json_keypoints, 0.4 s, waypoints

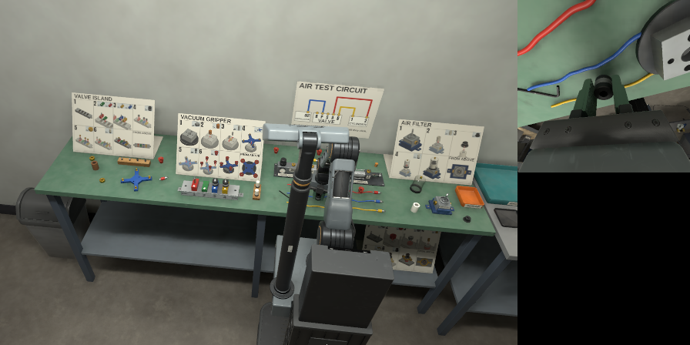R 464 12 43, 0 0 -100, -20 -98 0, 27. Base. Camera -792 256 1323, 73 3 -68, 9 -99 5
{"arm": {"points": [463.6, 11.4, 162.8, 468.3, 34.8, 42.9, 459.1, -11.3, 42.7]}, "base": [0.0, 0.0, 0.000]}

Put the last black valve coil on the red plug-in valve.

{"arm": {"points": [455.4, -4.0, 277.1, 458.9, 15.6, 157.2, 453.0, -22.9, 157.1]}, "base": [-0.2, 0.0, 0.000]}
